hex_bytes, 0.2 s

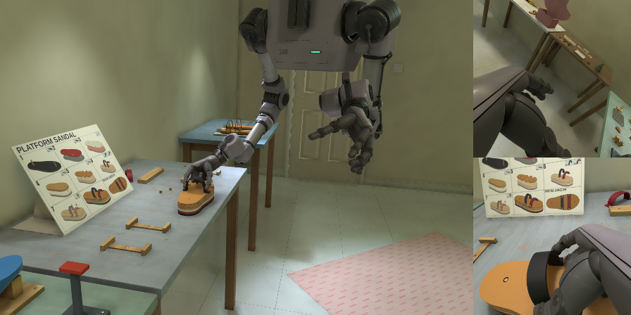R -139 460 1285, -16 73 -66, -95 6 30, 45, tips 12 6 124, 24 87 126, 5 45 62, -12 43 56, -28 40 51. L 214 174 767, -78 45 -43, -56 -20 81, 96, tips 15 12 123, 26 -105 124, 5 -106 125, -16 -106 122, -40 -102 103. Base. Camera 526, 1 26 97, 100 -3 0

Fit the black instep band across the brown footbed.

8008008008008008008A97EB74E80580D8C4810800800800800800800800800800800800800800800800000800800800800800800800800800800800800800800800800800800
